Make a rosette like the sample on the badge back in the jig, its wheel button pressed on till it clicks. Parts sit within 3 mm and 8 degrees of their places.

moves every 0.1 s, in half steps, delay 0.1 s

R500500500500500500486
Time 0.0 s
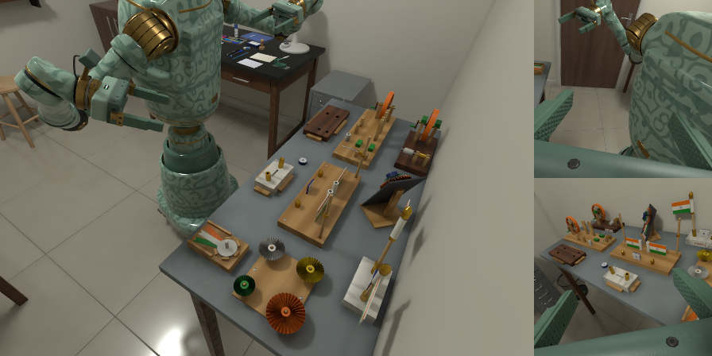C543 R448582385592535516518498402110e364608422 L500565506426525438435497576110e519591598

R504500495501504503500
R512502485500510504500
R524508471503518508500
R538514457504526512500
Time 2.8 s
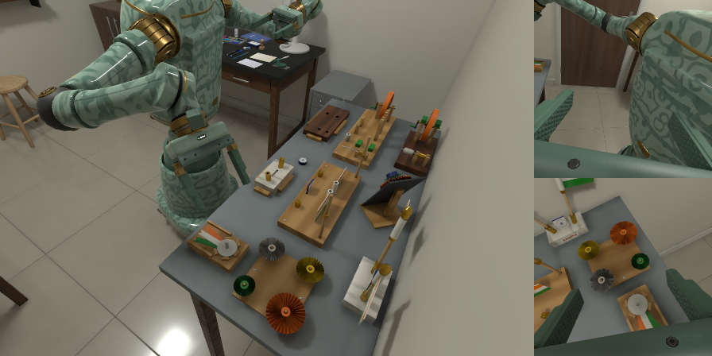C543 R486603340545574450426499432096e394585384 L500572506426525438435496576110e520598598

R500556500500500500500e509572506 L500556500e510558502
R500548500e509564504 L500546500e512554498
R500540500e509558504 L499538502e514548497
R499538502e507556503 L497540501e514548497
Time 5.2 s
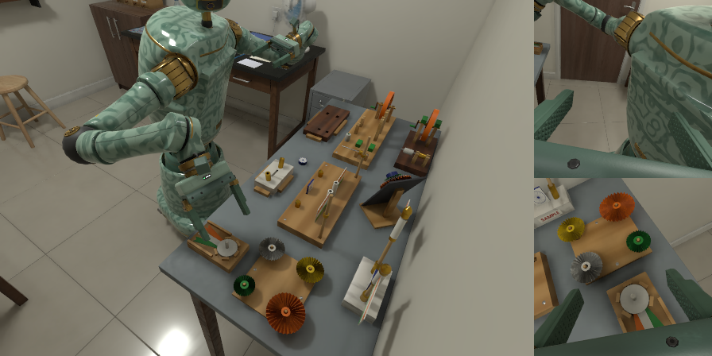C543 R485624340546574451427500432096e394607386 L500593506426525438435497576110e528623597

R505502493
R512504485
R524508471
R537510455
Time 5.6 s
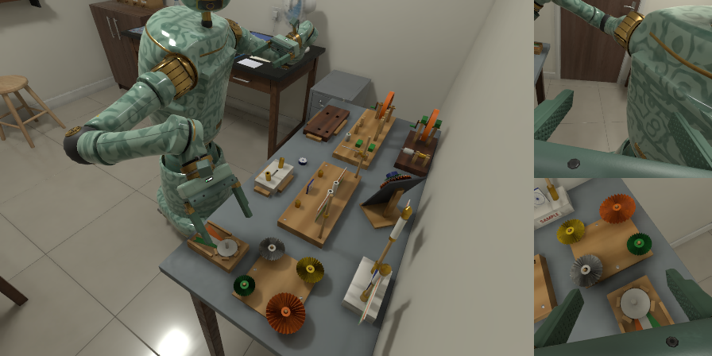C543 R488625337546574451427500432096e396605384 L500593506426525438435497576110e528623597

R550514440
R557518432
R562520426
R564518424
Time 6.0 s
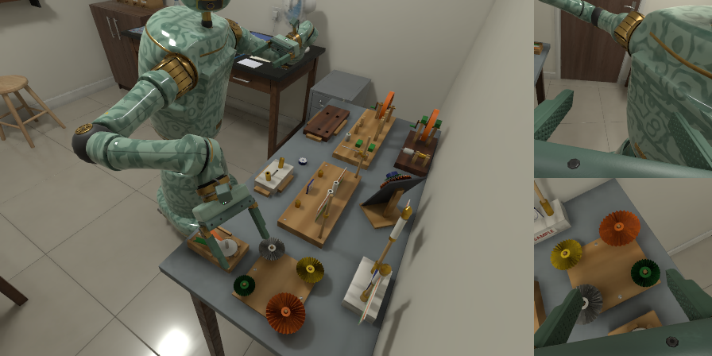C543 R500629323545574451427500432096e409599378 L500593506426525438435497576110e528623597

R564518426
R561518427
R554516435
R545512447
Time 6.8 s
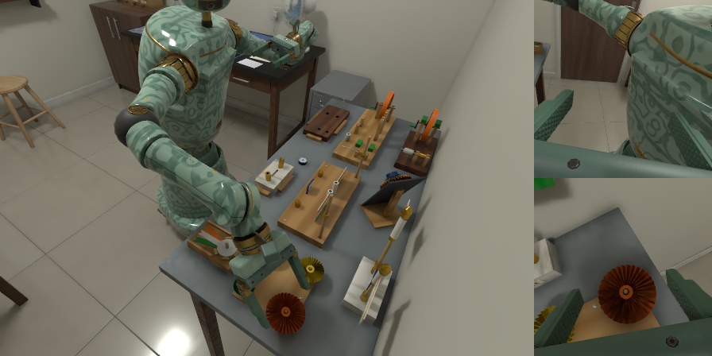C543 R517635303546574451427500432096e436586375 L500593506426525438435497576110e528623597

R500500500500498500500
hold
R500498500500500500500
R498498499500500500497
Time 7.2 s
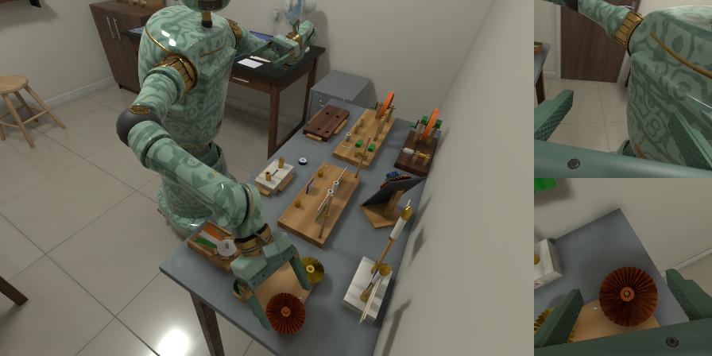C543 R517635303546574451427500432096e436586375 L500593506426525438435496576110e528623597

R498504499
R501514498500500500497
R503524497
R503530497500500500496
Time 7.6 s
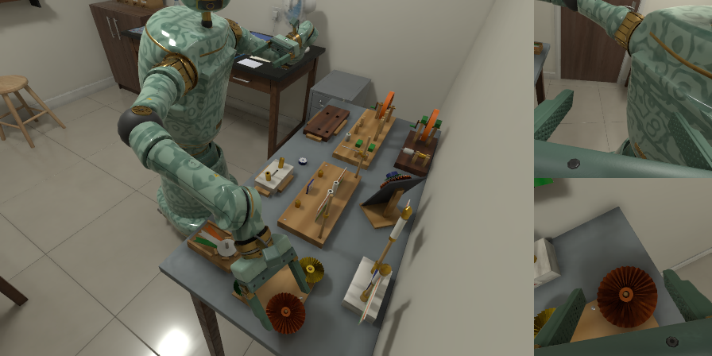C543 R518639302546574451427500432086e438586375 L500593506426525438435496576110e528623597

R501526498
R498518499
hold
hold
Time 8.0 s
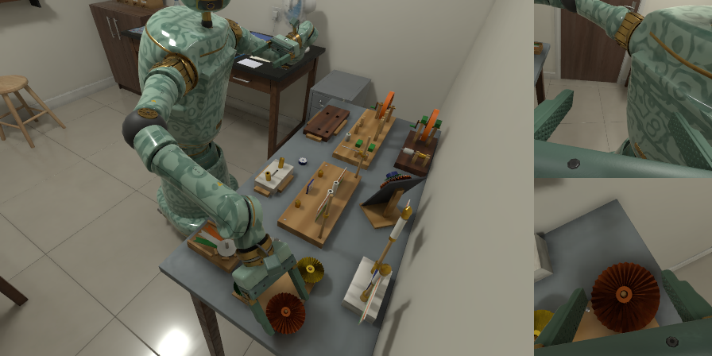C543 R518642302546574451427500432086e439587376 L500593506426525438435497576110e528623597

hold
R500500500500500500497
hold
hold
hold
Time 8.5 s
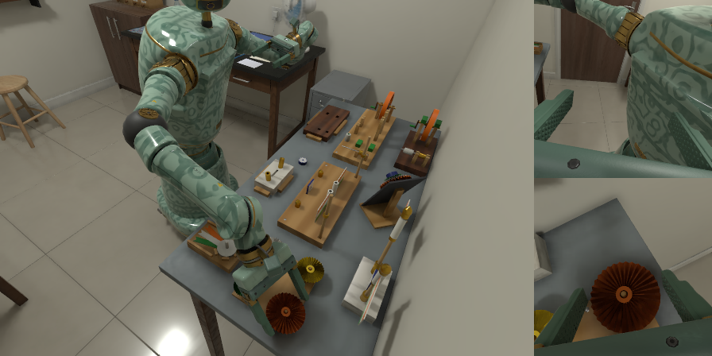C543 R518642302546574451427500432086e439588376 L500593506426525438435496576110e528623597

hold
R497498501500500500497
hold
R498498499500500500497
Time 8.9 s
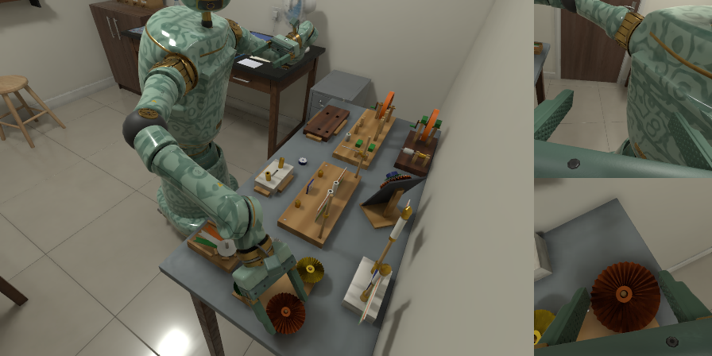C543 R518642302546574451427500432080e439588376 L500593506426525438435496576110e528623597

hold
R499498502500500500497
R499498502
R500498500500500500497
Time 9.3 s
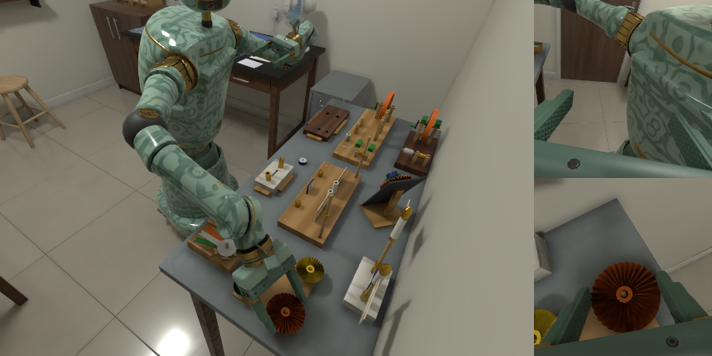C543 R518642302546574451427500432075e439587376 L500593506426525438435496576110e528623597

hold
hold
R497498501500500500497
hold
hold
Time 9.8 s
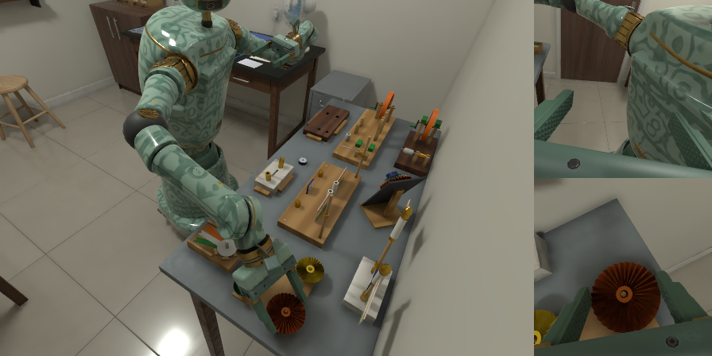C543 R518642302546574451427500432075e439587376 L500593506426525438435496576110e528623597

hold
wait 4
R499486502
R497472503
R493454508
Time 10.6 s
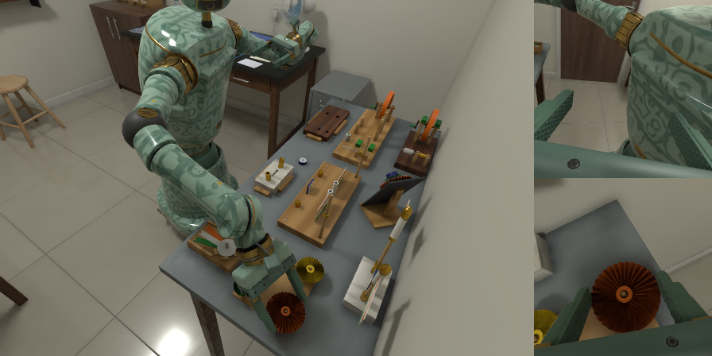C543 R518639302546574451427500432075e438587376 L500593506426525438435496576110e528623597

R483446515
R467456534
R450476556
R435492571
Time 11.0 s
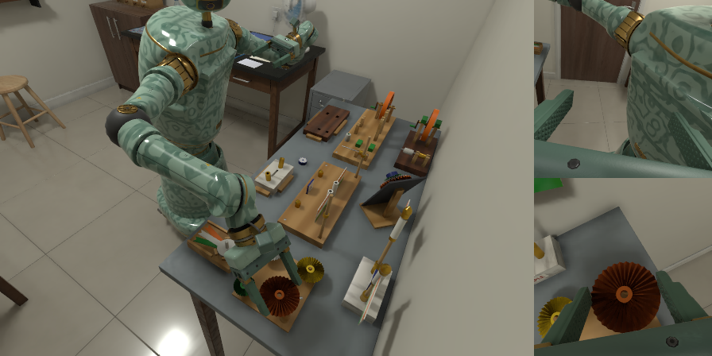C543 R509631311546574451427500432075e425588375 L500593506426525438435496576110e527623597

R427496581
R425498586
R424498584500500500500
R428500579
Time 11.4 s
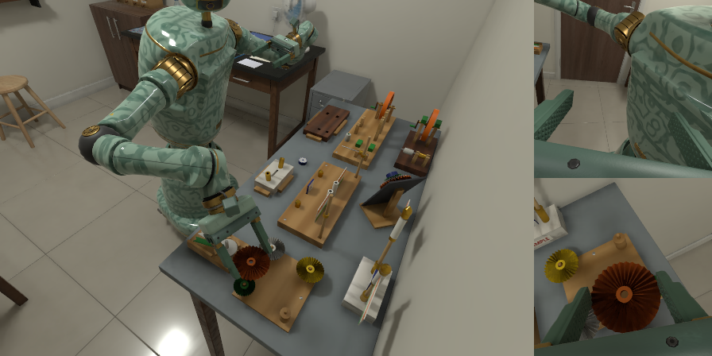C543 R496630326546574451427500432075e405605380 L500593506426525438435496576110e527623597

R433502572
R448508555
R466514536
R483522517
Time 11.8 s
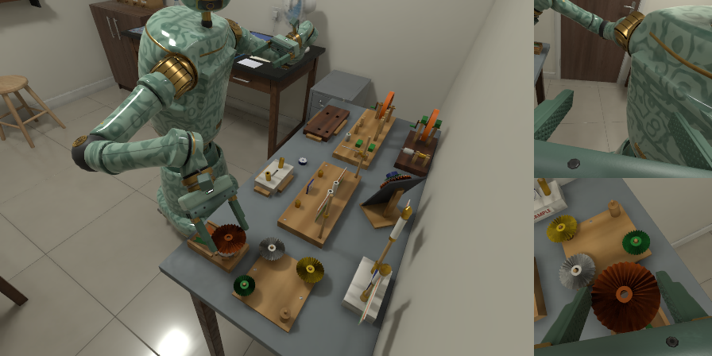C543 R485632338546574451427500432075e395614387 L500593506426525438435497576110e527623597

R493526506
R499524502
R500516500
R498508499
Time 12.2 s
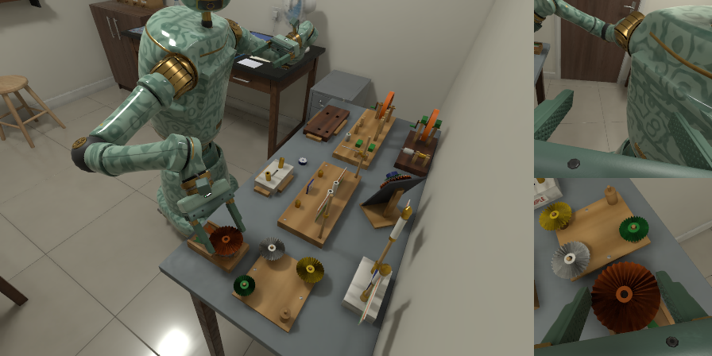C543 R485637338546574451427500432075e394616388 L500593506426525438435496576110e527623597

hold
hold
hold
R499508502
R499518502e495498502
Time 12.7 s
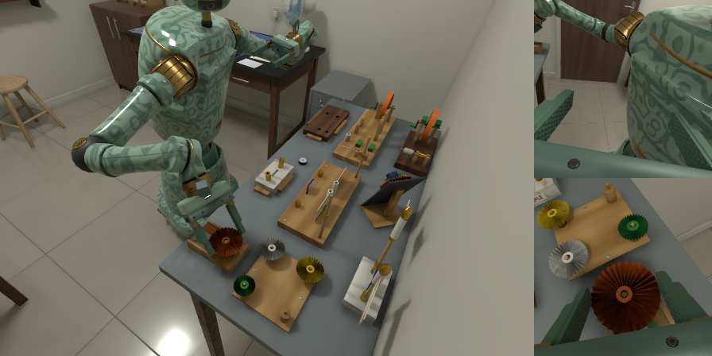C543 R485638339546574451427500432075e394616388 L500593506426525438435497576110e528623597

R500524500
R500522500500500500515
hold
R499504502
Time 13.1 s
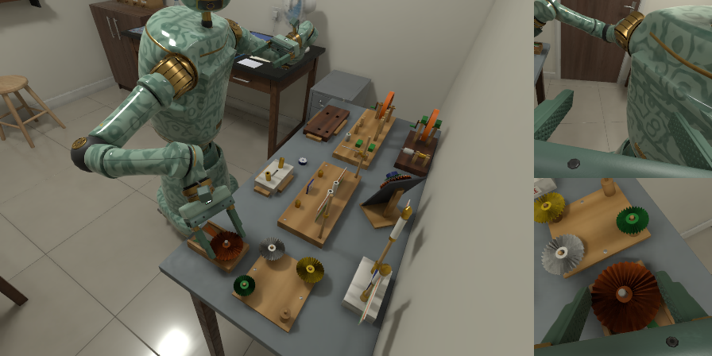C543 R485642339546574451427500432089e393616389 L500593506426525438435496576110e528623597

hold
hold
hold
R498490499
R500478500
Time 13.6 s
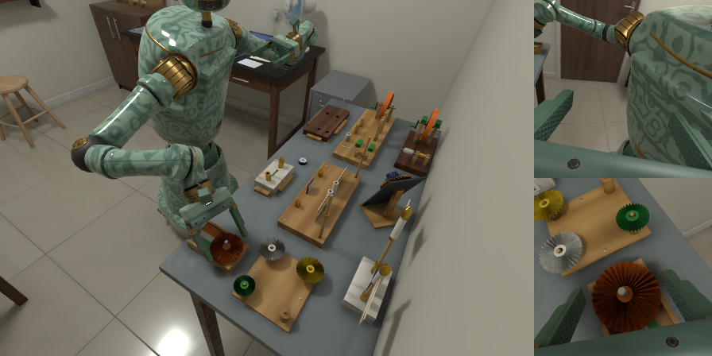C543 R485642339546574451427500432090e393616389 L500593506426525438435496576110e528623597

R504462501
R508454501502500501500
R525462501503500503500
R544476502503500503490
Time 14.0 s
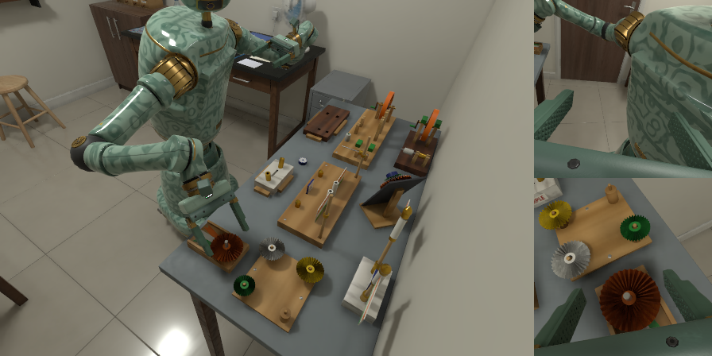C543 R487634339545575452427500432090e396612386 L500593506426525438435497576110e528623597

R568494503
R581504502502500501500
R578508503
R568506503502500501500
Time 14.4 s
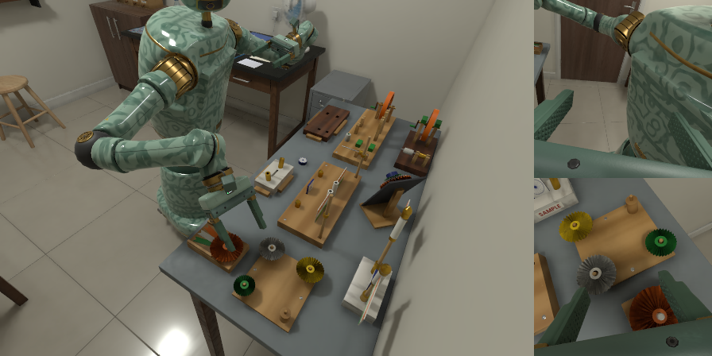C543 R501634339544577453427500432080e408602379 L500593506426525438435496576110e528623597

R546504503
R529500503
R512500503500500500500
hold
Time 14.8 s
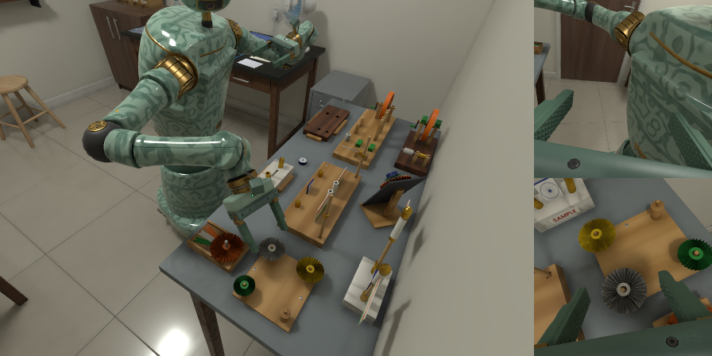C543 R510635339543577453427500432080e415596377 L500593506426525438435497576110e528623597

hold
hold
R501506498500500500497
R503514497
R505524493500500500497
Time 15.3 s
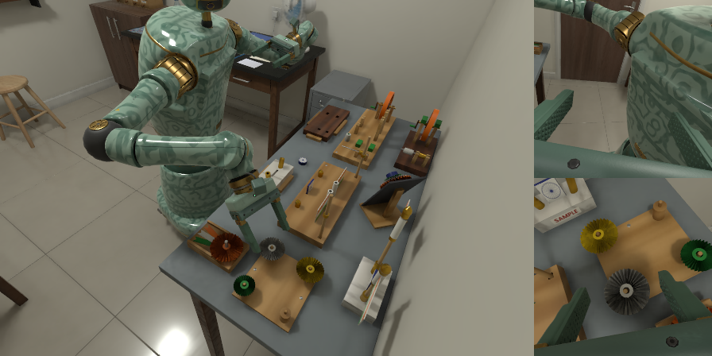C543 R510636339543577453427500432077e415596377 L500593506426525438435497576110e528623597

R505530493
R504528495500500500496
R501520498
R500508500
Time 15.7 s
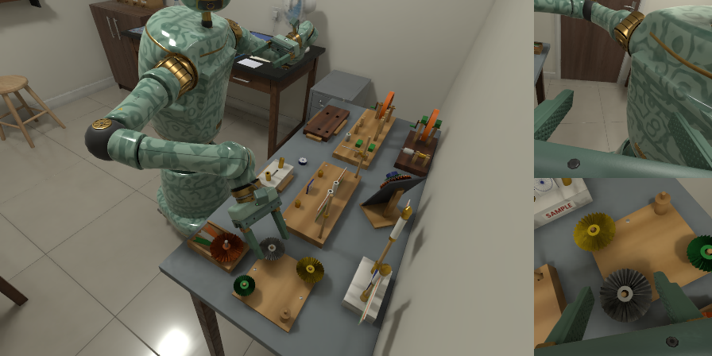C543 R511642338543577453427500432070e416595376 L500593506426525438435496576110e528623597

hold
hold
R497498501500500500497
hold
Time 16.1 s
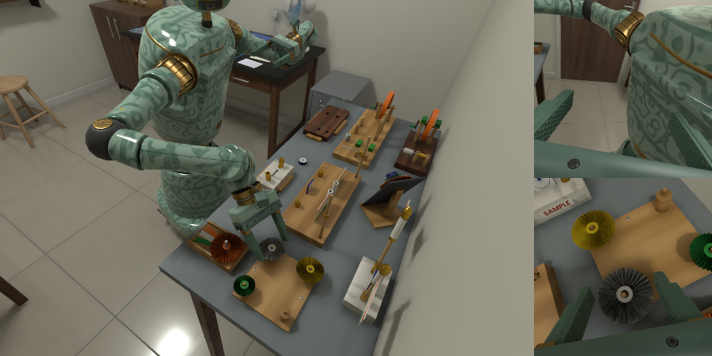C543 R511642338543577453427500432067e416595376 L500593506426525438435496576110e528623597

R500498500500500500497
R500500500
R500500500500500500497
hold
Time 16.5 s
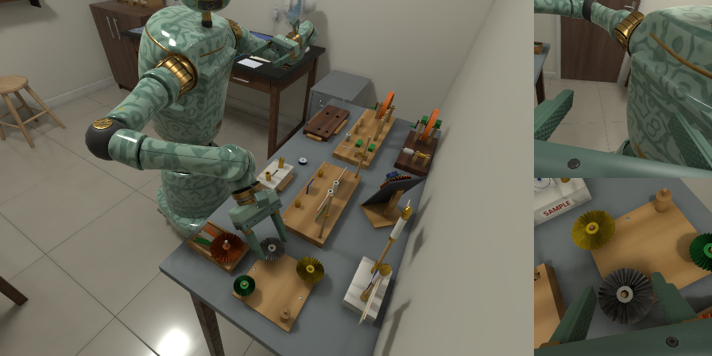C543 R511642338543577453427500432061e416595376 L500593506426525438435496576110e528623597

R497498501500500500497
hold
R500498500500500500497
R500498500
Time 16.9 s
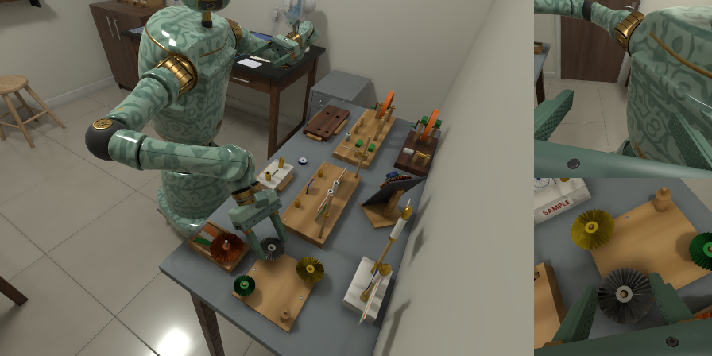C543 R511642338543577454427500432059e416595376 L500593506426525438435496576110e528623597

R500498500500500500497
hold
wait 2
R497490501
R497478501
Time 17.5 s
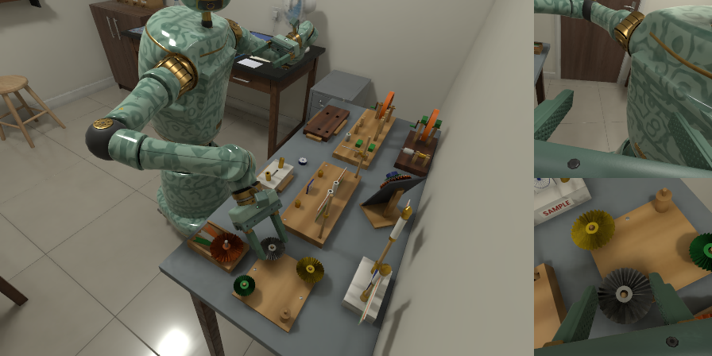C543 R511641338543577454427500432059e416595376 L500593506426525438435496576110e528623597

R496460500
R488450502
R470454501
R448468501
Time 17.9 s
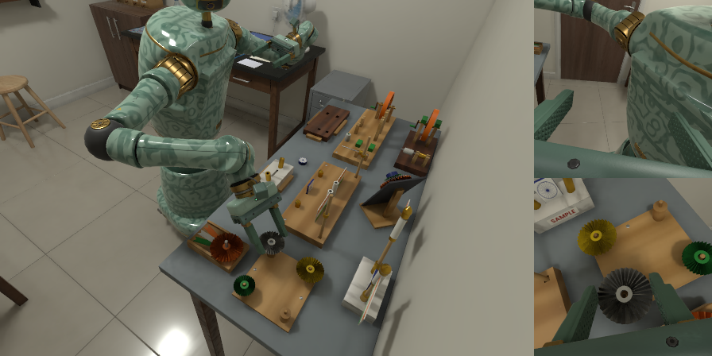C543 R510634338543577453427500432059e414597377 L500593506426525438435496576110e528623597

R425484500e444554521
R411494503e434560530
R413500502e437554533
R426502501e449544531
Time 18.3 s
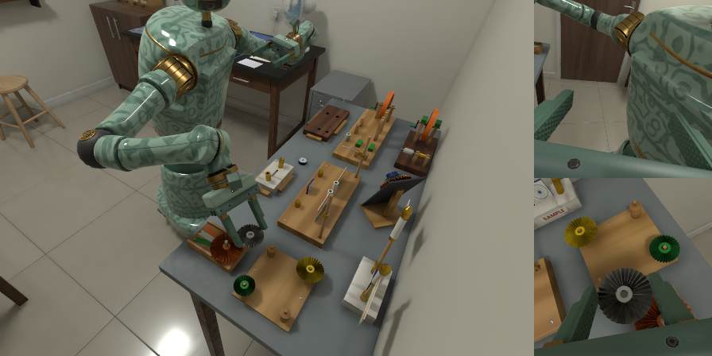C543 R494631339543577454427500432059e401609383 L500593506426525438435496576110e527623597

R451512500e465526523
R471522502
R488524502
R496520500
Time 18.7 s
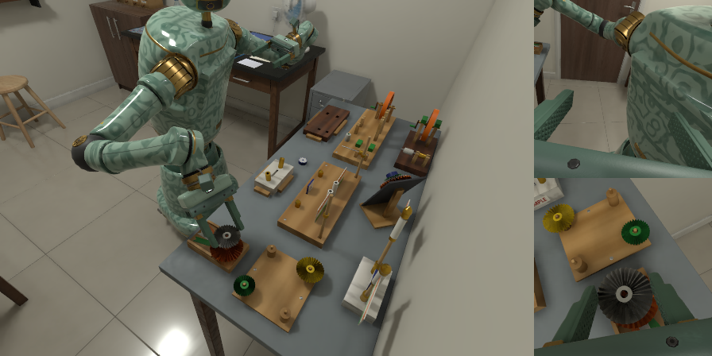C543 R485634339543577454427500432059e396614386 L500593506426525438435496576110e528624597

R498516499
R500512500
R500506500
hold
